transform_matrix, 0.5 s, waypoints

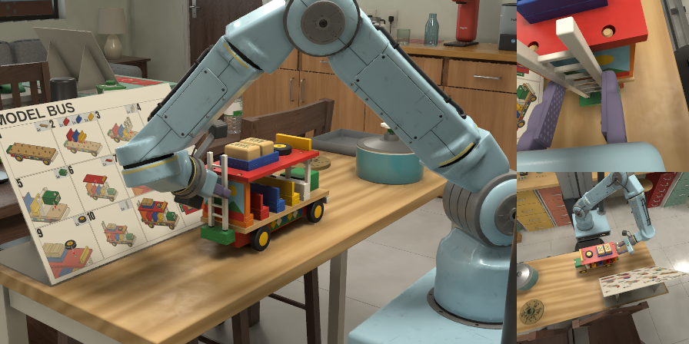R 458 177 127, 3 -87 -49, -100 -3 0, 38. Camera -273 1010 485, 59 -76 -28, -79 -62 0
matrix: 0.015 -1.000 0.026 0.458 -0.485 -0.030 -0.874 0.177 0.874 0.001 -0.485 0.127; gripper: 0.038

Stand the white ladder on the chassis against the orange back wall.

matrix: 0.015 -1.000 0.025 0.458 -0.484 -0.029 -0.874 0.177 0.875 0.001 -0.485 0.114; gripper: 0.000
